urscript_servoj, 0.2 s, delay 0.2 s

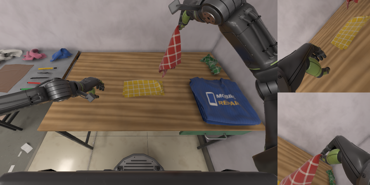R joints 81 40 -51 108 35 -84 51, 606 -176 1199, 51 0 -86, 86 0 51, 0, tips 13 41 125, 17 50 125, 6 45 63, -10 44 56, -22 42 51. L joints 73 70 -88 129 37 -50 56, 458 215 924, 17 -5 -98, -93 33 -18, 32, tips 15 -23 125, 21 -71 125, 4 -70 125, -13 -71 121, -27 -72 109. Torso joints 421. Base. Head 0 52. Camera 106 1 1384, 61 0 -79, 0 -100 0
servoj([1.4190, 0.6900, -0.8975, 1.8820, 0.6023, -1.4734, 0.8877]) # right
rq_move(255) # right
set_thumb([0.013, 0.041, 0.125]) # right
set_index([0.017, 0.050, 0.125]) # right
set_middle([0.006, 0.045, 0.063]) # right
set_ring([-0.010, 0.044, 0.056]) # right
set_little([-0.022, 0.042, 0.051]) # right
servoj([1.2670, 1.2294, -1.5386, 2.2495, 0.6500, -0.8686, 0.9851]) # left
rq_move(169) # left
set_thumb([0.015, -0.023, 0.125]) # left
set_index([0.021, -0.071, 0.125]) # left
set_middle([0.004, -0.070, 0.125]) # left
set_ring([-0.013, -0.071, 0.121]) # left
set_little([-0.027, -0.072, 0.109]) # left
set_torso([0.421])
set_base([0.000, 0.000, 0.0000])
set_head([0.0005, 0.9092])

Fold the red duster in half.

servoj([1.4132, 0.6774, -0.9068, 1.8443, 0.5978, -1.4500, 0.8759]) # right
set_thumb([0.017, 0.063, 0.116]) # right
set_index([0.021, 0.030, 0.116]) # right
set_little([-0.021, 0.042, 0.051]) # right
servoj([1.2682, 1.2093, -1.5426, 2.2148, 0.6659, -0.8584, 0.9697]) # left
set_little([-0.028, -0.072, 0.110]) # left
set_base([-0.082, 0.013, 0.0000])
set_head([0.0005, 0.9082])
